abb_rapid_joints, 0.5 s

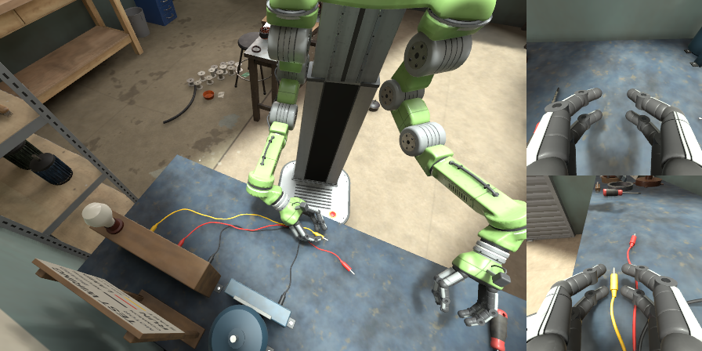R joints 5 -32 67 62 86 -97 43, 494 -23 827, 28 80 -52, 94 -33 0, 21, tips 18 -19 147, 18 19 147, -18 17 146, -18 -16 146. L joints 26 -13 74 46 63 -80 64, 658 309 909, 76 -29 -58, -36 -93 0, 35, tips 18 26 147, 18 -26 147, -18 -26 146, -18 26 146. Torso joints 632. Base. Camera 793 -118 1594, -53 -14 -84, -20 98 -3
T_ROB_R: MoveAbsJ [4.7,-32.3,67.3,61.6,86.2,-97.4,43.1], vmax, fine, tool0;
T_ROB_R: g_MoveTo 21.2;
T_ROB_R: Set_thumb [18.4,-18.6,146.9];
T_ROB_R: Set_index [18.4,18.6,146.6];
T_ROB_R: Set_middle [-18.4,16.6,145.8];
T_ROB_R: Set_ring [-18.4,-16.4,145.9];
T_ROB_L: MoveAbsJ [25.6,-13.5,73.7,46.3,62.8,-80.4,64.2], vmax, fine, tool0;
T_ROB_L: g_MoveTo 35.3;
T_ROB_L: Set_thumb [18.3,25.6,146.9];
T_ROB_L: Set_index [18.4,-25.7,146.6];
T_ROB_L: Set_middle [-18.4,-25.9,146.4];
T_ROB_L: Set_ring [-18.4,25.9,146.5];
Set_torso [632.4];
Set_base [0.0,0.0,0.0];

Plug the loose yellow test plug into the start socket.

T_ROB_R: MoveAbsJ [4.5,-32.1,67.0,61.4,86.0,-97.2,42.9], vmax, fine, tool0;
T_ROB_R: g_MoveTo 21.8;
T_ROB_R: Set_thumb [18.4,-18.8,147.0];
T_ROB_R: Set_index [18.4,18.5,146.5];
T_ROB_R: Set_middle [-18.4,0.7,139.7];
T_ROB_R: Set_ring [-20.4,-1.9,140.0];
T_ROB_L: MoveAbsJ [25.6,-13.3,73.6,46.2,62.7,-80.4,64.3], vmax, fine, tool0;
T_ROB_L: g_MoveTo 35.5;
T_ROB_L: Set_thumb [18.3,25.7,146.9];
T_ROB_L: Set_index [18.4,-25.9,146.5];
T_ROB_L: Set_middle [-18.4,-26.0,146.3];
T_ROB_L: Set_ring [-18.4,26.3,146.7];
Set_base [0.1,0.0,0.0];
